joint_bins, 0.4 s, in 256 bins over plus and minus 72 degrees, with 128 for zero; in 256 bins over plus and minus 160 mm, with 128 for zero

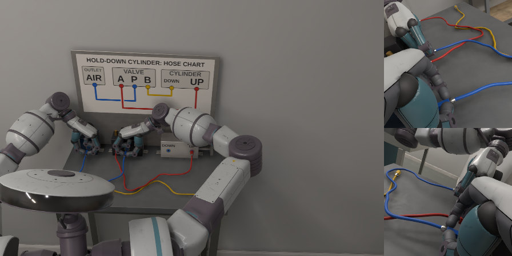R joints -42 130 75 87 148 -58 -57, 778 -147 35, -15 30 -94, 20 94 26, 0, tips 25 45 134, 27 70 136, 9 55 79. L joints 113 19 -55 66 104 -101 -50, 812 13 34, -22 5 -98, 22 98 0, 0, tips 25 -44 133, 28 -70 136, 9 -55 79. Torso joints 268. Camera -467 -138 995, 81 -20 -55, -21 -98 5

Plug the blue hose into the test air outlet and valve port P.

130 126 127 133 123 135 128 0 128 128 128 128 128 128 128 128 128 127 130 129 134 125 133 127 0 128 128 128 128 128 128 128 128 128 128
